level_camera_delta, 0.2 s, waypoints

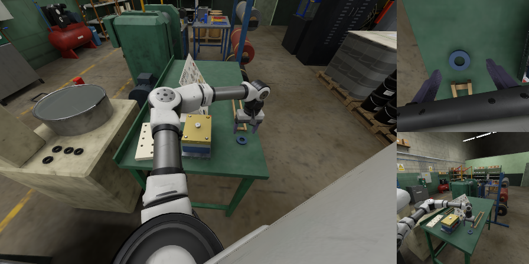R 228 511 486, -1 100 -1, -100 -1 -3, 84. Base. Head -26 47. Camera 605, 0 73 68, 100 0 0

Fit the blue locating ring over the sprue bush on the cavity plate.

R512536509501501500500 B500500500
